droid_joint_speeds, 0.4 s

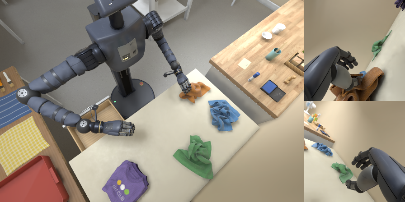R joints -55 86 43 120 -19 22 98, 473 -262 1051, 41 50 -76, 50 58 64, 44, tips 15 17 124, 21 76 125, 4 76 125, -13 77 121, -28 79 109. L joints -26 28 -3 118 -35 6 34, 466 231 867, 85 -4 -53, -43 52 -74, 31, tips 15 -24 124, 21 -70 125, 4 -69 125, -13 -70 122, -28 -72 110. Torso joints 701. Base. Camera 674 -283 1839, -29 25 -92, 63 78 2

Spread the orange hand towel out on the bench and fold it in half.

[0.00, 0.00, 0.00, 0.00, 0.00, 0.00, 0.00, 0.55, 0.000, 0.000, 0.000, 0.000, 0.000, 0.000, 0.000, 0.000, 0.000, 0.000, 0.000, 0.000, 0.000, 0.000, 0.000, 0.08, 0.04, -0.03, -0.05, 0.02, -0.03, 0.03, 0.68, 0.000, 0.000, 0.000, 0.000, 0.000, 0.000, 0.000, 0.000, 0.000, 0.000, 0.000, 0.000, 0.000, 0.000, 0.000, 0.000, 0.000, 0.000, 0.000]
